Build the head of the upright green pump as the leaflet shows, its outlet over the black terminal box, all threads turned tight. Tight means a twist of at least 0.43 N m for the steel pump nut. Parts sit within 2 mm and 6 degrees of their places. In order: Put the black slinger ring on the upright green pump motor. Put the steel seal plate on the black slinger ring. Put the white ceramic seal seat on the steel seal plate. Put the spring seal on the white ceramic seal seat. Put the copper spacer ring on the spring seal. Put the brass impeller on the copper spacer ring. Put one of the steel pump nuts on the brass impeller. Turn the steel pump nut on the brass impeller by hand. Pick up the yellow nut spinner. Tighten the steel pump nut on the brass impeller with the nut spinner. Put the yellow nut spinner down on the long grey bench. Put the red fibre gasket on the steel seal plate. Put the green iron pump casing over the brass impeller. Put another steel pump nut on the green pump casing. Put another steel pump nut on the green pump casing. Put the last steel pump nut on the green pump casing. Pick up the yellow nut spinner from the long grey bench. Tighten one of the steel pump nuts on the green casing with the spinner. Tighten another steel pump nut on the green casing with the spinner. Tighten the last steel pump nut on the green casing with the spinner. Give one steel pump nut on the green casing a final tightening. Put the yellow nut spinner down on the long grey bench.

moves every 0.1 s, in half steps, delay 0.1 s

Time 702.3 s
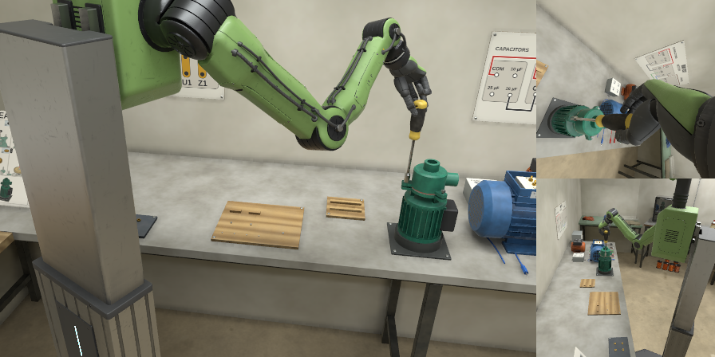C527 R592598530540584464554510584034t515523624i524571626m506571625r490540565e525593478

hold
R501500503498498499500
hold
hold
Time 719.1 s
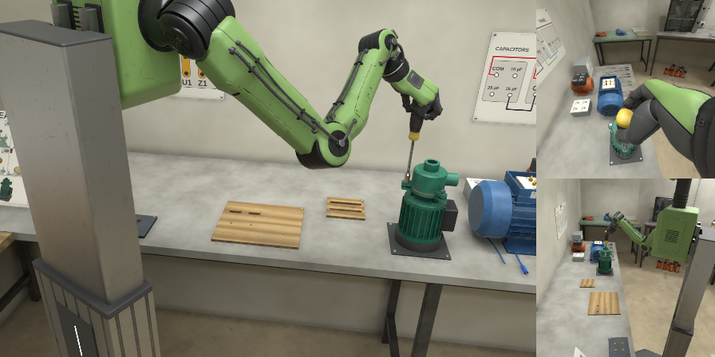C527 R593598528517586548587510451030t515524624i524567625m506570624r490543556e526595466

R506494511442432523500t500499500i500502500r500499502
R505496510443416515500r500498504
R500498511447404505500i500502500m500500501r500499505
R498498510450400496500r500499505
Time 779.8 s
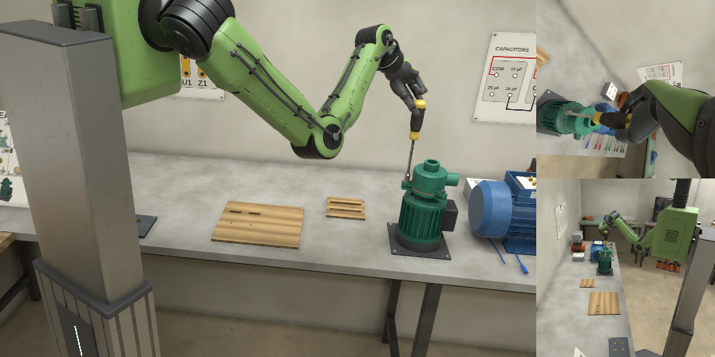C527 R592598530551579466545510589030t515524625i524569626m506569625r490540566e524595475

R504500500510526519500t501511498i499495499m500498499r500500499
R507498498516540525500t502519495i499492498m500494498r500500497
R511498498525556531500t503523493i499489497m500491497
R511498498528568532500r500500497
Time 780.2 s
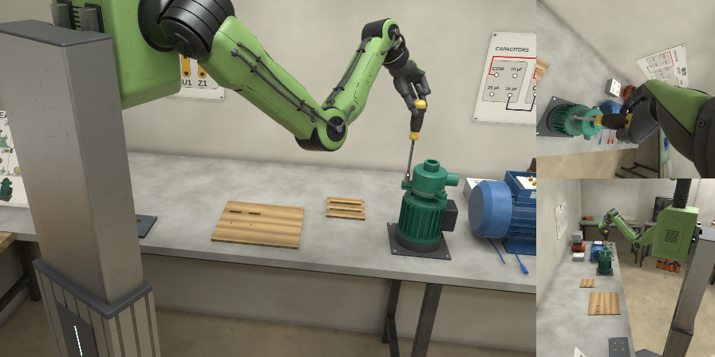C527 R592598530530588464562510578028t513525625i524567626m506568625r490540564e527589480

R508498495526564527500t505522494i498489497m499490497r500500497
R507498494521554517500t507521494
R504498495514532509500t508521494i497489497r500500497
hold
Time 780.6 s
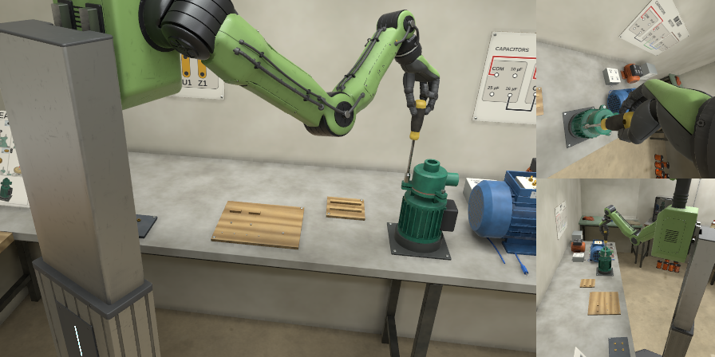C527 R593598530503596473586512550025t511526624i525567625m506567625r490540561e530585483

Rt510522494r500501497
hold
hold
R499498497500502500500i497488497r500501499
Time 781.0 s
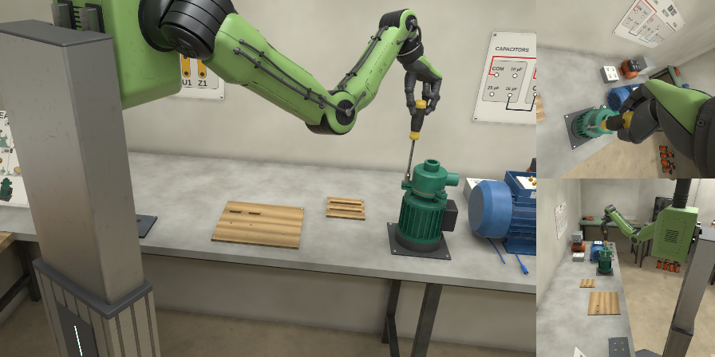C527 R593598530500597475588512546026t512527624i525567626m506567625r490541558e530584483

R498498499501498498500t505511498i499494499m500496499
R498498499498492493500t499500500i500499500m500499500r500500501
R496498500497486490500t499498500i500501500m500501500r500499501
R496500499497484490500t499498500i500503500m500503500
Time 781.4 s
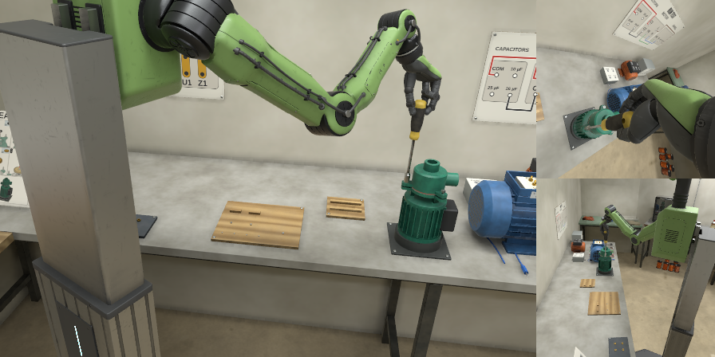C527 R593598530502597475587510548027t513526625i525568626m506568625r490542557e530585482

R496500500496484488500t500497500i500504500m500504500
R497500501498484489500
R497500501498486489500t501498500m500501500r500500501
R496500499498486489500t502499500i499500500r500499504
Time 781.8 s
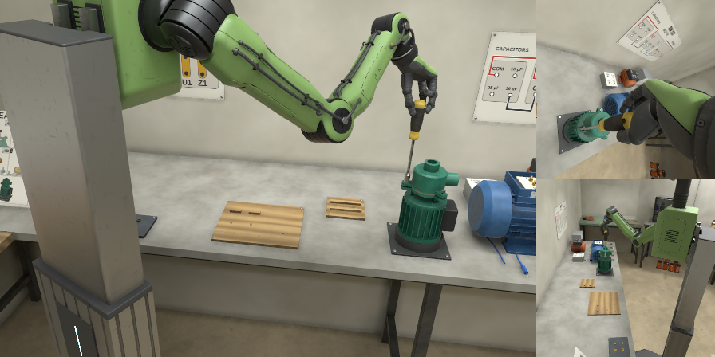C527 R593598530513595474581505558034t512522625i525572626m506572625r490541558e528588480

R496500499497488490500t502500500r500499506
Ri499499499m501500500r500500505
R499500502501498498500t501501499r500500504
Rt501501500
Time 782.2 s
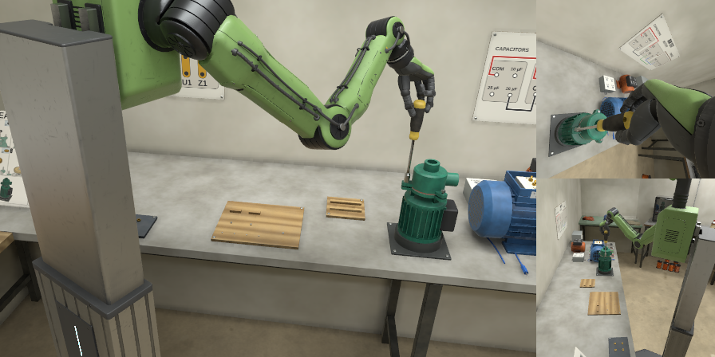C527 R592598530522594473577500564035t514522625i524571625m506572625r490540564e527591477

R500500500
Rt501505500i500496500m500495500r500500501
hold
Rt500505500i500496500m500495500
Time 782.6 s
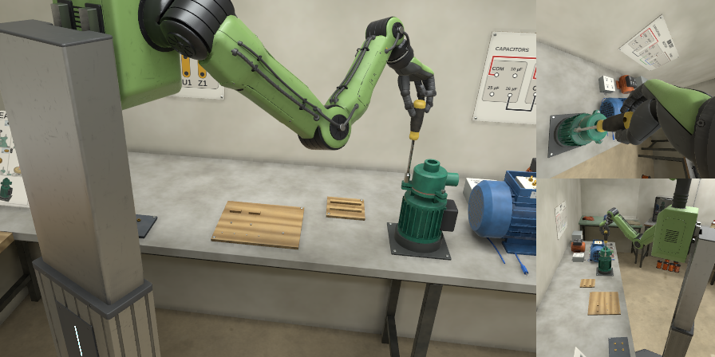C527 R592598530522594474577500564032t515523625i524570625m507571625r490540566e527591477

Rt500503499i500499500m500499499
Rt502520494i499493498m499492497r500500498
Rt504535486i498485495m499484493r500500497
R500500500502502501500t505540482i497480493m499480491r500500497
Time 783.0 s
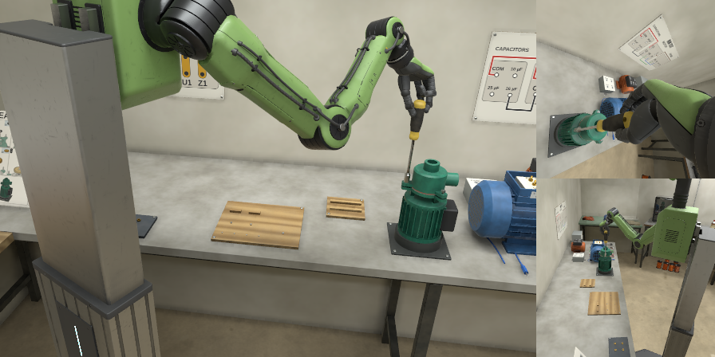C527 R592598530522594474577500564027t515526624i524568625m506569625r490540565e527591477

R500500500503508503500r500500497
R501500498506514507500t504538483i497480493m499479491r500500497
R503500499512522509500r500500497
R504500500514526508500r500500497
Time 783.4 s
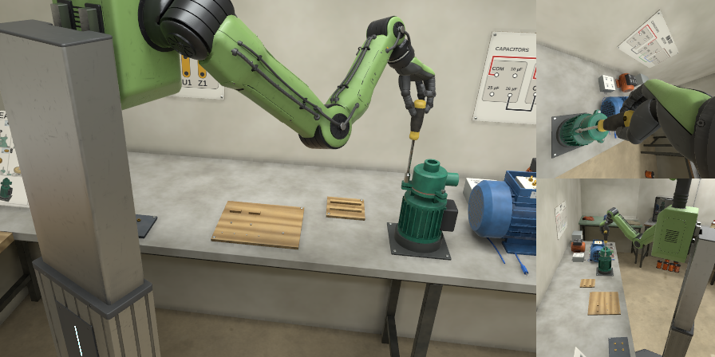C527 R592598530518595475580500560025t515528624i523568625m505568625r490540562e528590478

R503500497516528508500
R501500496516528508500i498480493r500501497
R501500496514528508500
R503500497515528506500t510538482m501481492
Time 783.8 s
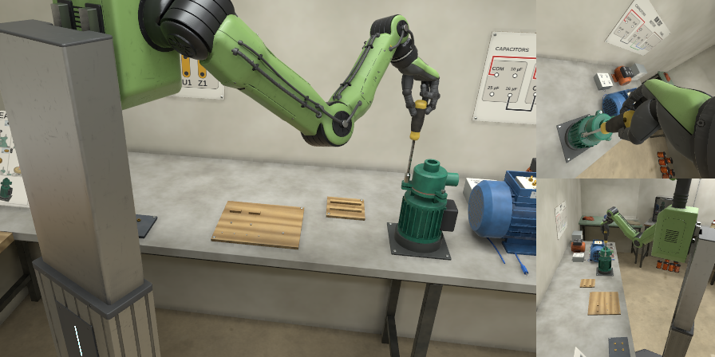C527 R593598530508598483590500543024t510528624i524566625m504567624r490540558e529589478

R501500496517528506500r500501499
R501500496515528506500
R501500498513524505500t513538483r499502499
R501500498510518502500
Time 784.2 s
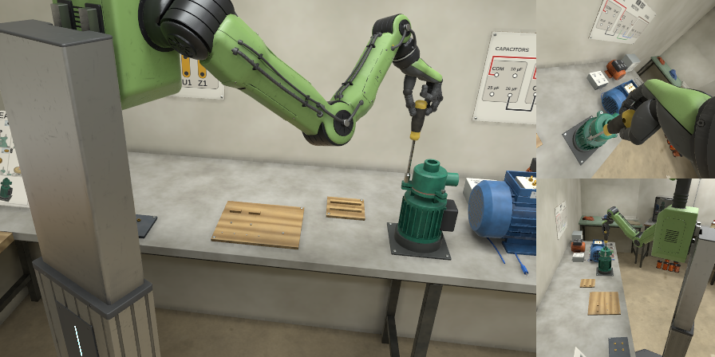C527 R593598530502600493597500525023t508529623i525565625m505567624r490542556e529589477

Rt515538482
R500500500502504501500
R499500502t516538482i495481493
hold
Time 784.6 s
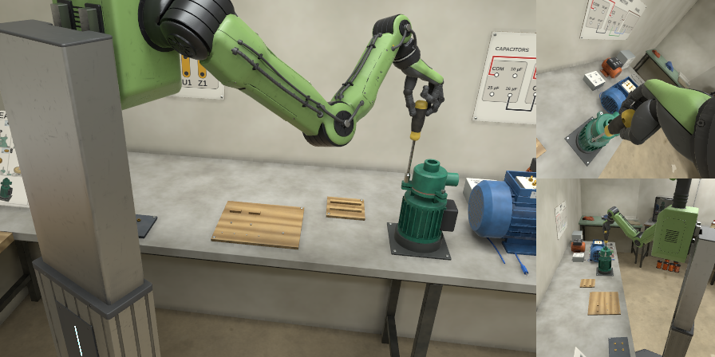C527 R593598529501600498598500518022t508529623i525565625m505567624r489543556e529589477

hold
Rt516538482
R499500502
hold
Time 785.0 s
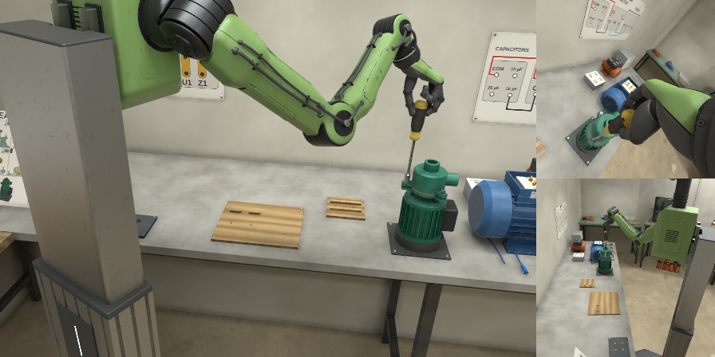C527 R593598529500600498598500518023t510528623i524567625m505567624r489543556e529589477

hold
R499500502506508500500t515539482i497478492m501482493
R500500500510516502500
R501500498515522501500
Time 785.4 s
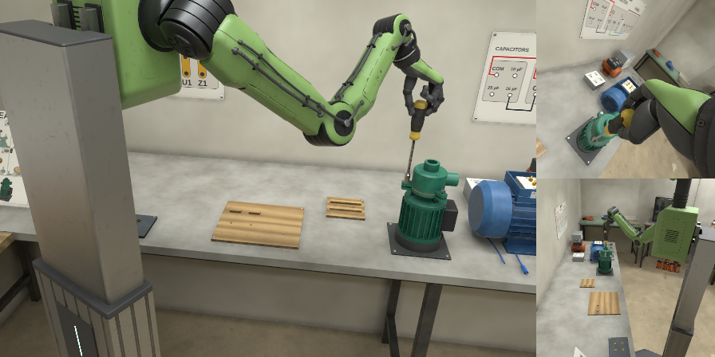C527 R593598530500600499599500516023t512528624i524567625m505566624r489543556e529589477

R501500498515520501500
R500500500508514501500i495477490
hold
hold
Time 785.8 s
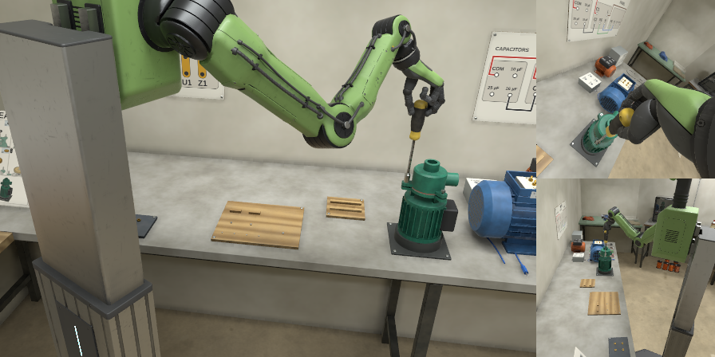C527 R593598529500600507600500504023t513529624i526567625m506567624r489543556e529589475

hold
Rt513537483m500483493
R499500504500498500500t506519494i497489496m500492497
R498500506496494500500t499500500i499500500m500501500
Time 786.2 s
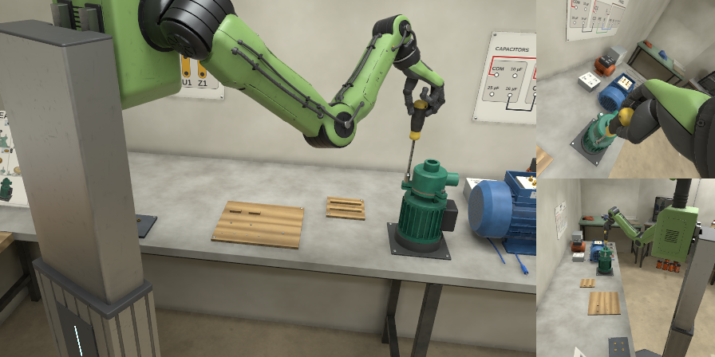C527 R593598529499600507600500504023t515528624i526567625m506566624r489543556e529589476

R500500506489484500500t498499500i500501500m500502500
R500498506481472499500t499497500i500502500m500503500
R499498508469452497500t500497499i500503499m500504500
R496498509461436496500t500495500i499504500m500505501r500499503
